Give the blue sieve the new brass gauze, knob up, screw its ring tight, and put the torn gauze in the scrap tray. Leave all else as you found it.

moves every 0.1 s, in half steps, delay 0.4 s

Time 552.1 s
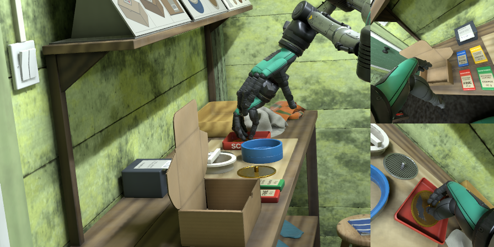C513 R540618744498600501402497520010t515533624i522556625m504559626r487552621l472555609e619507721 L542570598501600499599500514096t515512623i521394624m504394625r487393622l472396602e586534519

R499496391e505484491
R500498373e498486490
R500498364e490492490
R501500360
R500500359
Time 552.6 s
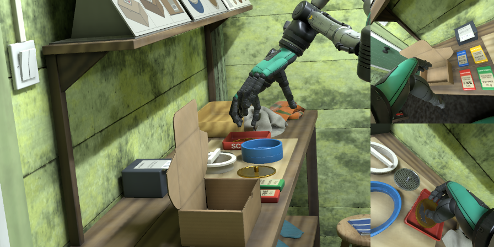C513 R540607729498600501402497521030t515525624i522569626m504569626r487569621l472570609e621497716 L542570597501600499599500514096t515512623i521394624m504394625r487393622l472396602e586534519

R501500363e463516498
R500498370e455520495
R499508383e448532497
R501526401e441550498
R500540428e443552498
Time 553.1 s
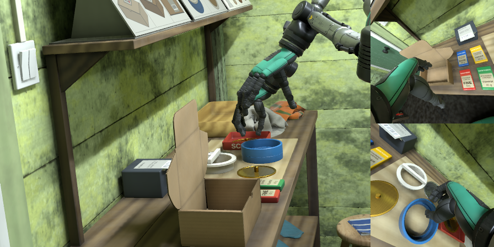C513 R540607693497600501402497521030t515524624i522569626m504569626r487570621l472571609e615498715 L542570597501600499599500514096t515512623i521394624m504394625r487393622l472396602e586534519

R499542455
R499532475
R500514489
hold
hold
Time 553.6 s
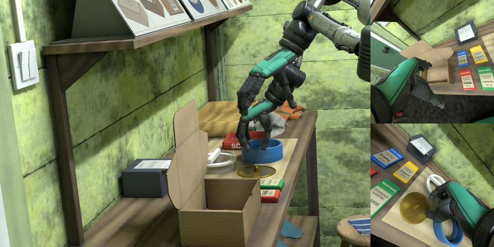C513 R540613668498600501402498521030t515524624i522569626m504569626r487570621l472571609e601508713 L542570597500600499599500514096t515512623i521394624m504394625r487393622l472396602e586534519

hold
R499504499t500506500i499493500m500494500r500496500l500495500
R497510497
R499518499t500506500i500493500m500494500r500496500l500495500
R500524500t500505500i500493499m500494499r500496500l500494500
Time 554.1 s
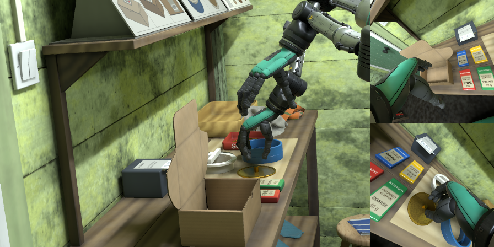C513 R540616666498600500402498520030t515524624i522569626m504569626r487570621l472571609e600510713 L542570597501600499599500514096t515512623i521394624m504394625r487393622l472396602e586534519

R501528499t500504500i500493500m500494500r500496500l500494500
R500526500t500504500i500493500m500494500r500496500l501494500
R500520500t500505500i500494500m500495500r500495500l501494500
R500512500t500505500i500494500m500494500r500496500l500494500
Rt500503500m500497500r500495500l500494500
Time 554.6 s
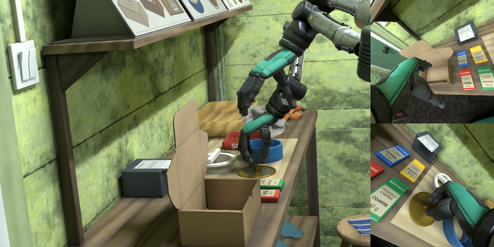C513 R539620665498600500402498520014t515532624i521559626m504561625r487564621l472564610e597514712 L542570597501600499599500514096t515512623i521394624m504394625r487393622l472396602e586534519

Rt500504499i500497499m500498499r500492500l500494500
Rt500508497i499496498r500490500
Rt500509497m501498498
Rt500507498i500495499m501496499r500494500l500497500
hold
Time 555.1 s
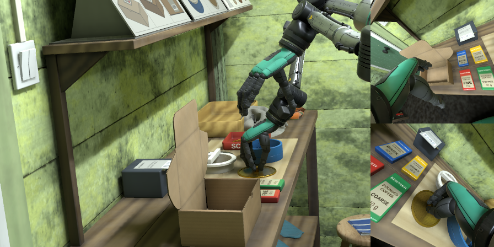C513 R539623665497600500402497520004t515535625i521552626m504556626r487557621l472554610e595516712 L542570597501600499599500514096t515512623i521394624m504394625r487393622l472396602e586534519

Rm500495498
hold
hold
R500474500
R501444501e528462505
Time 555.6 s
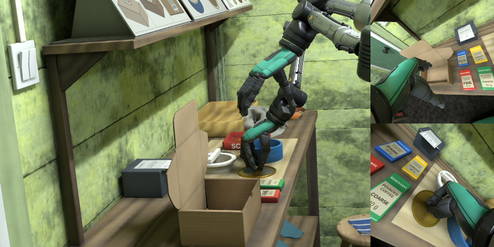C513 R539624665498600500402498520002t515536624i522551626m504556626r487547622l472549610e596516712 L542570597501600499599500514096t515512623i521394624m504394625r487393622l472396602e586534519

R505416518e555442512
R511410541t500509497i499498499e577430512
R519432576i499497499m501495498e591434512
R526466606t500510497e586442505
R530496622t501510497e575458503
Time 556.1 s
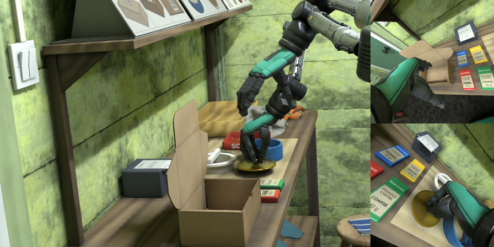C513 R539614667497600500402497520002t515536625i522550626m504556626r487547622l472549610e602509714 L542570597501600500599499514096t515512623i521394624m504394625r487393622l472396602e586534519

R528510621
R523520594
R517522563
R509516531
hold
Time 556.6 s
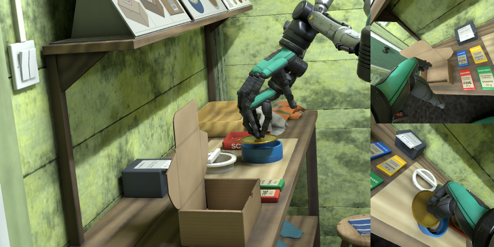C513 R546606693497600500402497520002t515537624i521550626m504556626r487547622l472549610e622497716 L542570598501600500599499514096t515512623i521394624m504394625r487393622l472396602e586534519

Rt500506498i500499499
hold
hold
Rt501508498i500501500m500495498
R500500500
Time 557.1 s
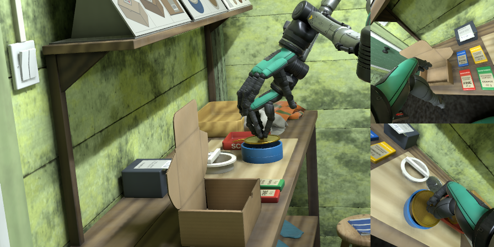C513 R548609701498600500402498521002t515537624i521550626m504556626r487547622l472549610e625499718 L542570597501600499599500514096t515512623i521394624m504394625r487393622l472396602e586534519

R497502500
R496506499
R496508499
R500514500
R500518500
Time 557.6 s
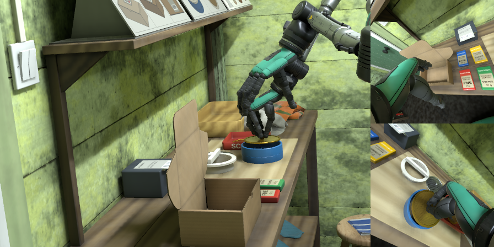C513 R548609701498600501402498521002t515536625i521549625m504556626r487547622l472549610e625499718 L542570597501600499599500514096t515512623i521394624m504394625r487393622l472396602e586534519

R501524499
R501526499
R503526500
R500522500
R500514500
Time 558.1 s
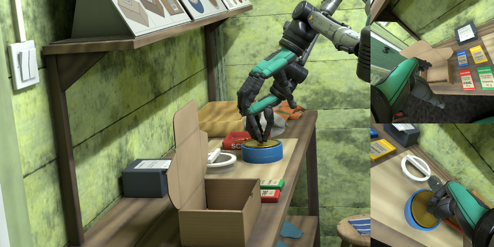C513 R547613701498600500402498521002t515536625i521549625m504556626r487547622l472549610e624503720 L542570598501600499599500514096t515512623i521394624m504394625r487393622l472396602e586534519

R500506500
hold
hold
R500498500t501504499m500497499
R500496500t500499500i500501500m500499500
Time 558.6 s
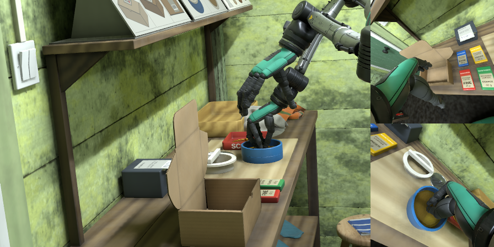C513 R547618701498600501402498521002t515536625i521549625m504555626r487547622l472549610e623508722 L542570597501600499599500514096t515512623i521394624m504394625r487393622l472396602e586534519

Rm500501500r500501500l500501500
R500494500t500499500i500502501m500502500r500502500l500502500
R500480500t500499500i500504502m500503500r500503500l500503500
R500464500t500498500i500505502m500503500r500504500l500504500
R500458500t500493499i500509499m500507499r500514501l500510500
R497460497t500488499i500518500m500512499r500518501l499518500e498454476
R481474491500502500500t500492499m500509499r500514500l500513500
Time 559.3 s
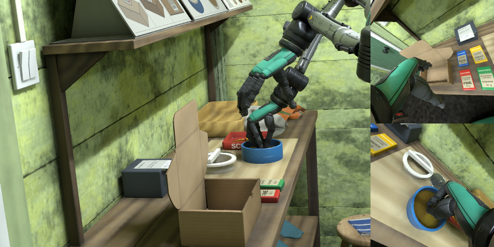C513 R547617701498600501402498521005t515533625i521548625m504557626r487548622l472550610e624507722 L542570597501600499599500514096t515512623i521394624m504394625r487393622l472396602e586534519

R457490481499506499500t500497500i500512500r500509499
R420500465499510499500m500501500r500505499l501505499
R389500452501514499500e406534482
R374502443503516500500l500504500e389530463
R378502442501516501500e387522444
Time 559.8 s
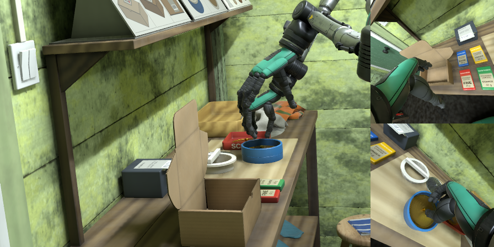C513 R545609700497600501402497522030t515524624i521567626m504568625r487566622l472567610e621499717 L542569597500600499599500514096t515512623i521394624m504394625r487393622l472396602e586534519

R403504451499512501500e411514445
R436504466499508501500e441512457
R467504485500504503500e471508478
hold
hold
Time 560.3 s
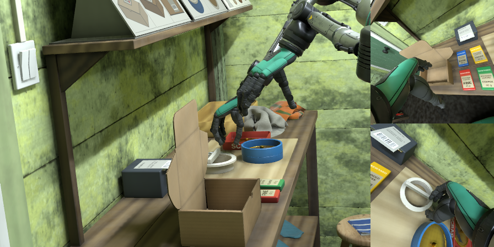C513 R516610686499600501406499533029t515525624i521569625m504569625r487570621l472572609e595505707 L542570597501600499599500514096t515512623i521394624m504394625r487393622l472396602e586534519

hold
R500506500500490500500t500503500i500498500m500498500r500498500l500497500
R500514500500484500500t500505500i500495500m500495500r500495500l500495500
R499526501500486500500t500505500
R500532503t500504500i500495500m500495500r500495500l500494500
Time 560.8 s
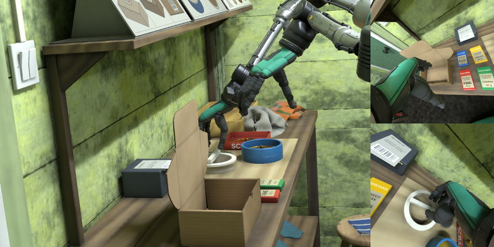C513 R510610683498600501407498536029t515525624i521569625m504569625r487570621l472572609e591506704 L542570598500600499599500514096t515512623i521394624m504394625r487393622l472396602e586534519

R501528501t500504500i500495500m500495500r500495500l500494500
R500518500t500504500i500495500m500495500r500495500l500494500
R500508500t500504500i500495500m500495500r500495500l500494500
Rt500504500i500495500m500495500r500495500l500494500
Rt500504500i500495500m500495500r500495500l500494500
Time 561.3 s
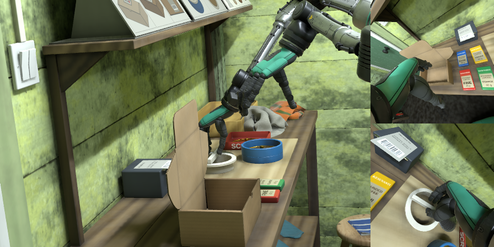C513 R510616683498600501404498527018t515530624i521563625m504563625r487564621l472565609e590511705 L542570598501600499599500514096t515512623i521394624m504394625r487393622l472396602e586534519

Rt500506498i500496499m500498499r500494500
Rt502522491i499490495m501496497
Rt504535482i499483491m501492495r501495498
Rt505538479i499480490m501491495r501494498
Rt504536481i499477490m500490495
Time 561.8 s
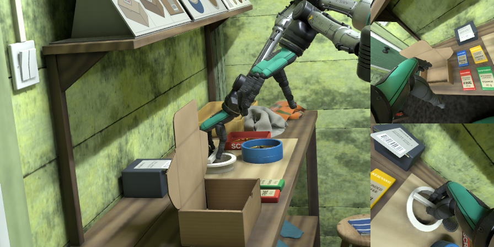C513 R510618683498600501404498527009t515533625i521557626m504557626r487557622l472556610e590511705 L542570597501600499599500514096t515512623i521394624m504394625r487393622l472396602e586534519

Rr501495498
Rt502534482i500476489
R500496500
R504474501500496500500
R511448505500486500500e531460508
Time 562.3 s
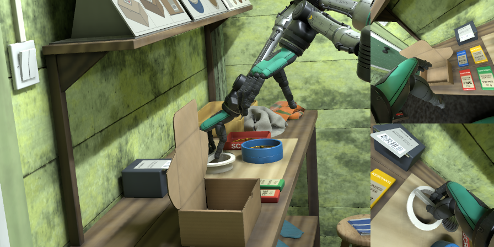C513 R510618683498600501404498527006t517538623i520559626m504556624r487553621l472555610e590512705 L542570597501600499599500514096t515512623i521394624m504394625r487393622l472396602e586534519

R534426513500456500500e557434510
R556422523500426500500e562402485
R571444535499406501500
R576468542499396501500e523438467
R582490542499392499500t500534482m501491496e518484498
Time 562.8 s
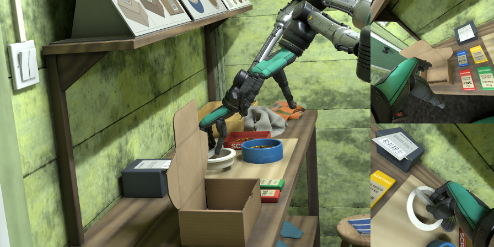C513 R512611684498600501402498520005t517537623i520559626m504556624r488553621l472555610e596504707 L542570598501600499599499514096t515512623i521394624m504394625r487393622l472396602e586534519

R586500543500390497500e522514526
R587504545500390497500e513528532
R583502543500394497500e502528524
R569500535500416497500e493522513
R549500524500440497500e490514504
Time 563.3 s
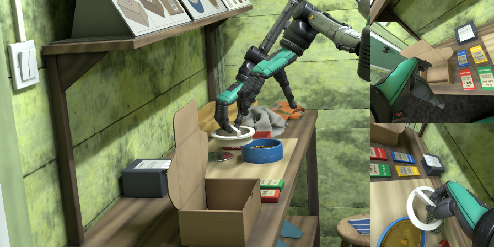C513 R530601693497600499421497439005t517537623i520559626m504556624r488553621l472555610e605493706 L542570597501600500599499514096t515512623i521394624m504394625r487393622l472396602e586534519

R524500512501466499500
hold
hold
hold
R501510499
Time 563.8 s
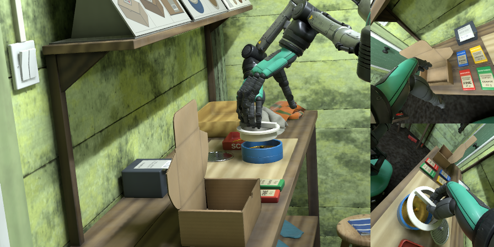C513 R547601702499600498483497402005t517537623i520559626m504556625r488553621l472555610e606498710 L542570597501600499599500514096t515512623i521394624m504394625r487393622l472396602e586534519

R501522499499500499500t499534482i499475488
R501524499
R500520500500498500500
R500516500501488501500t499534482i497477489
R501514499500474500500
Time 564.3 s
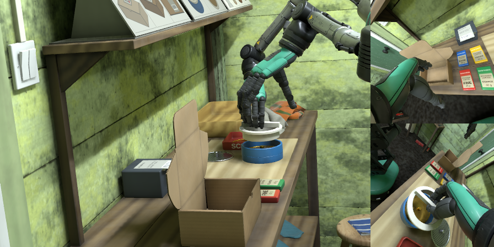C513 R548603702499600498485498401005t517537623i520559626m504556625r488553621l472555610e605499710 L542570597501600499599500514096t515512623i521394624m504394625r487393622l472396602e586534519

R501512499500462500500
R500512500500458500500
R501512501500456500500
R500510500500454500500
R501508499500456500500
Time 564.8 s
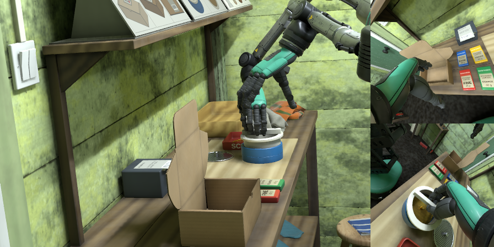C513 R547607702500600498498498400006t516537623i523558625m504557625r487555622l472555610e601504710 L542570597500600499599500514096t515512623i521394624m504394625r487393622l472396602e586534519

R501508499500460500500
R500506500500472500500
hold
R501506501501518501500e504494501
R501508501501548501500
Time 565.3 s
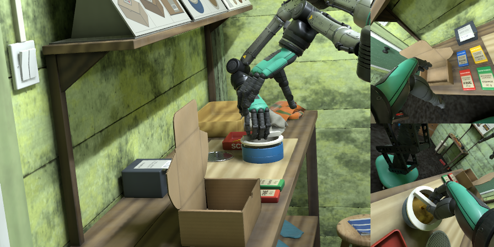C513 R548610701501600498536498407006t516537623i523558626m504556625r487554622l472555610e593509708 L542570598501600499599500514096t515512623i521394624m504394625r487393622l472396602e586534519

R501508501500578500500
R499508501499600499500
R499508501500612497500
R499508501500614497500e563462516
R499508501501614499500e561464511
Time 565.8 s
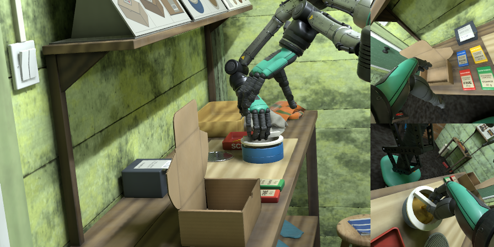C513 R548611701500600498525498403006t516536624i523557625m504557625r487555622l472555610e597507710 L542570597500600500599500514096t515512623i521394624m504394625r487393622l472396602e586534519

R499508501501614499500e567474514
R499508501499614499500
R500508503499612499500
R501508501500608497500e593556553
R504510498498608496500i497480490m501492496r501493497e575580552
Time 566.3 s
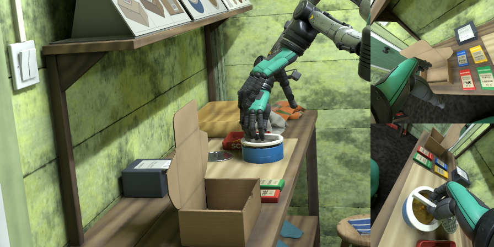C513 R548611702498600499435498424006t515536624i523556625m504556625r487556622l472555610e614498714 L543569597500600500599500514096t515512623i521394624m504394625r487393622l472396602e586534519

R504508498500610497500e541584542
R504508498499612499500l501498499e502584530
R503508500499614499500e472592523
R504508498501614499500
R506508500500614497500
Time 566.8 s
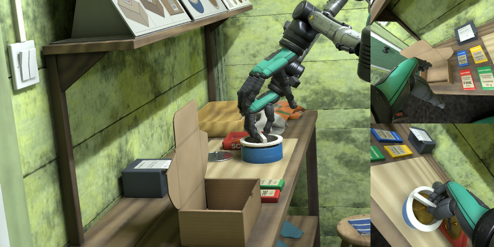C513 R547611702498600500401498510006t514536623i520556625m504556625r487556622l472555610e632510725 L542569597501600500599500514096t515512623i521394624m504394625r487393622l472396602e586534519

R507508498500612497500t504535482i503479490r501493497l499500500
R506506497500598497500
R506506494500578497500
R506506494500548497500
hold
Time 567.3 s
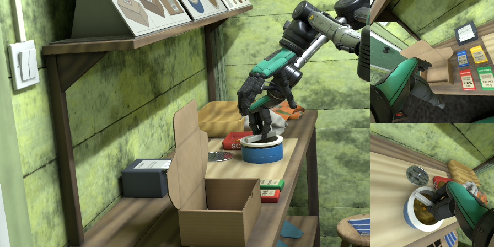C513 R547611703498600501454498589006t513536623i517557625m505557625r487556622l473553609e622537728 L542570597500600499599500514096t515512623i521394624m504394625r487393622l472396602e586534519

hold
R503504494t503530486i499482492m500493497r501493497
R503502494t501513496i500492498m500497499r500497499
R503500494t500499500i500501500m500501500r500501500
R503498497l500502500
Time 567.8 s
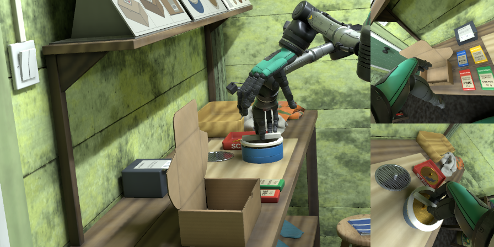C513 R548611703500600502499498600006t514536623i521557625m505557625r487556622l472553609e616549725 L542570598501600499599500514096t515512623i521394624m504394625r487393622l472396602e586534519

R503490497t500498500i500501500m500502500r500502500l500503500
R501478499t499498500i500501500m500502500r500502500l500503500
R501468499t500496500i500504500m500504500r500505500l500505500
R500468500500496500500t500491500i500511499m500510500r501509499l500513500
R497480500500476500500t501486500i500515500m500515500r501514500l500518501
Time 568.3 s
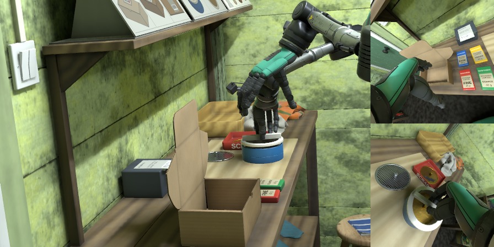C513 R548611702500600502499498600011t514533624i521559625m505559625r487558622l472555609e616549725 L542570597501600499599499514096t515512623i521394624m504394625r487393622l472396602e586534519

R494492503500450500500t501483500i500518500m499516500r500517500l500520501
R497498503500422500500t501482500i500518500m499517500r500520500l498521500
R500498503499400501500t500482500i500518500m499519500r500516500l500520498e565376510
R503498500499390501500t500482500i500518500m500520500r500518500l501518496
R503498500499388501500t500484501i500517500m500519500r500519500l501515494
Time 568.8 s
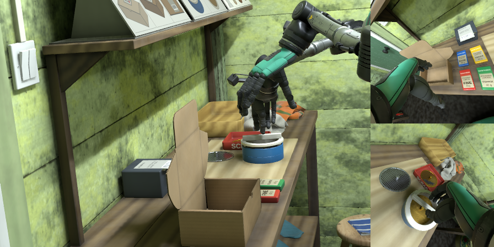C513 R548605702500600502482498598039t515520624i521574625m505574625r488572622l472574610e619542727 L542570597501600499599499514096t515512623i521394624m504394625r487393622l472396602e586534519

R501498499499388501500t500486499i500510500m500513500r500514500l501510495
R503500500496392502500i500505500r500510499l500506497
R501500501496412502500t500496499i500502499
R500498503497434503500
R500498503499446501500
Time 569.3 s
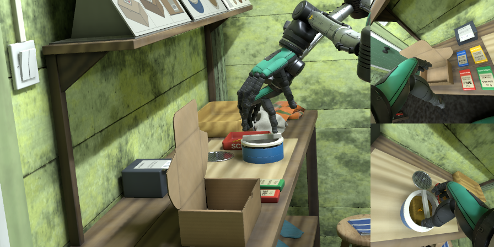C513 R547605702499600502410498543093t515494624i521602625m504602625r488601622l472599605e634513726 L542570597501600500599500514096t515512623i521394624m504394625r487393622l472396602e586534519

R500498506500448503500
R496498504500436503500e397424426
R497498500499418501500
R501500496499404499500
R503500500497396500500e436524489
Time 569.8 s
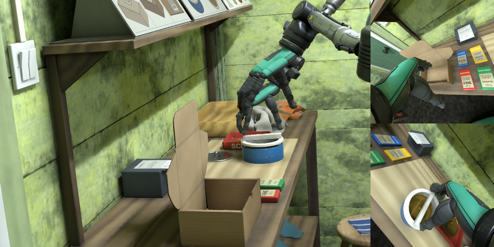C513 R548605703498600500402498482096t515490623i521599626m504604625r487605621l472603603e628495716 L542570598500600499599500514096t515512623i521394624m504394625r487393622l472396602e586534519

R503502503497392500500
R503502506499390499500
R502500504500398500500
R500500503500416500500
R499506501500444500500
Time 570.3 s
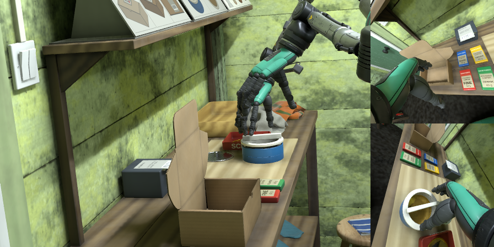C513 R547605702498600498449497414096t515490623i521599626m504604625r487605621l472603603e606494707 L542570597500600499599500514096t515512623i521394624m504394625r487393622l472396602e586534519

R500518500500474500500
R501528501500492500500
R501530501
R499524501500512500500
R500514500500536500500e513494507
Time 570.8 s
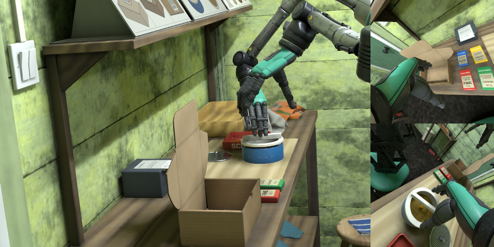C513 R547607702500600498510498401096t515490623i521599626m504604625r487605621l472603603e596502706 L542570597501600499599500514096t515512623i521394624m504394625r487393622l472396602e586534519

R501510499500564500500
R500510500501590499500
R500510500501606499500
R500510500501612499500m498502501
R499510501501608499500t500503501m497503501
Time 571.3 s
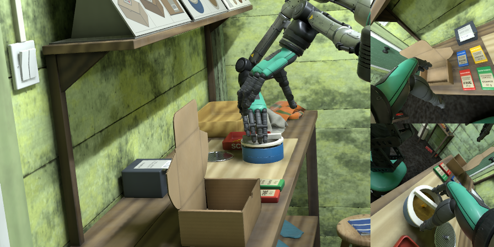C513 R548611702500600498488498401096t514488623i521599626m505603625r487605621l472603603e598503708 L542569597500600500599500514096t515512623i521394624m504394625r487393622l472396602e586534519

R499510501501594499500t500504501i500506498
R499510501500582497500t500505502i500507498
R500510500501576496500t500506501i500506498m497503500
R501510499500570494500t500507502i500503499m497504500e586570555
R501512496500566494500t500508502e562572543
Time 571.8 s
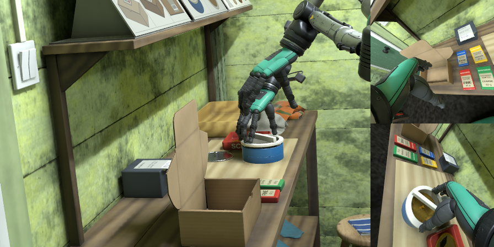C513 R548611703497600499415497448096t515486622i521599626m505603625r488605621l472603603e616497714 L543569597500600500599500514096t515512623i521394624m504394625r487393622l472396602e586534519

R498510496500566497500e533562529
R497512497501582496500e506562522
R496512499501600496500t502505501m499503501
R499508499500612497500t504505501m501500500
R499508499500614500500t506505501
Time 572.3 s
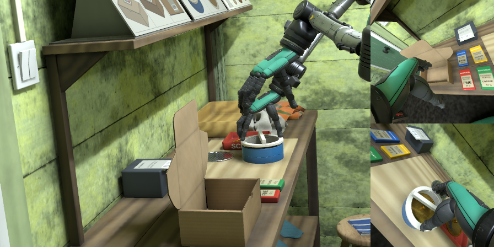C513 R548611702497600500400497507096t513490623i521605625m503604625r488605621l472603603e634510725 L543569597500600500599500514096t515512623i521394624m504394625r487393622l472396602e586534519

R499508499501614499500i501500500m502499500
R499508499501612499500t506503501
R499508499501596499500t506503501
R497506497501574499500t506502501m501498501
R500496497501544499500t506502501m501498501
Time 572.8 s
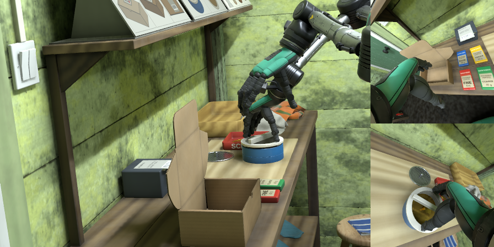C513 R548611703498600501447498585096t512491623i521604625m503606625r488605621l472603603e625532728 L543569597500600500599500514096t515512623i521394624m504394625r487393622l472396602e586534519

R500482497501516499500t506502500i500499500
R500470500501492499500t504501500i499499500m501497500
R500466500500472500500t498498500i499500500m500499499
R501476499500448500500t496496500m500500499
R503490500500426500500t496497500
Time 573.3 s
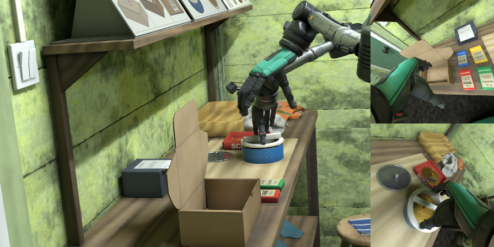C513 R547610702500600502499498600096t519493624i522604625m504605626r488605621l472603603e616548725 L542570597501600499599500514096t515512623i521394624m504394625r487393622l472396602e586534519

R501500501499408501500
R501500501499396501500t499500500e569382500
R501498499499390501500
R501498499499390501500
R503500500499396501500
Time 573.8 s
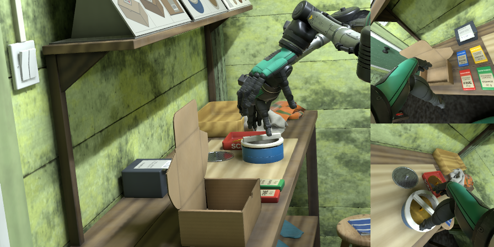C513 R547606703499600502450498587096t516490624i521604625m504604625r488605621l472603603e625531728 L542570598501600499599499514096t515512623i521394624m504394625r487393622l472396602e586534519

R503500503497404500500
R502498504496418502500
R500496506497436503500
R496496504499450504500e409410430
R496498502500454503500e404432430
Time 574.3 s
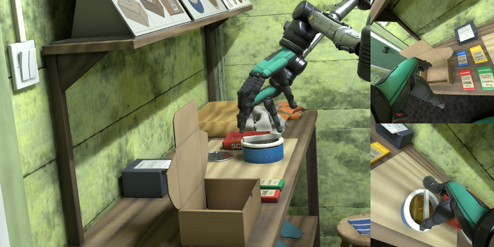C513 R548606702499600501401499511096t515490624i521604625m504604625r488605621l472603603e636508724 L542570597501600499599500514096t515512623i521394624m504394625r487393622l472396602e586534519

R499500499499452501500
R499498499497434500500e434490465
R500500500497412500500
R503502503499396499500e449534501
R501500501500390500500
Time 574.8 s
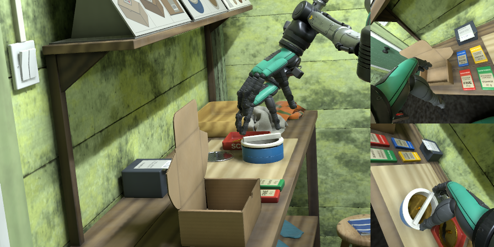C513 R547605703498600500408498462096t515490624i521604625m504604625r488605621l472603603e617490709 L542570597500600499599500514096t515512623i521394624m504394625r487393622l472396602e586534519

R502500504500392500500
R500500503499394501500
R500500503499410501500e447536486
R500500500500432500500e462528488
R499498499500460500500
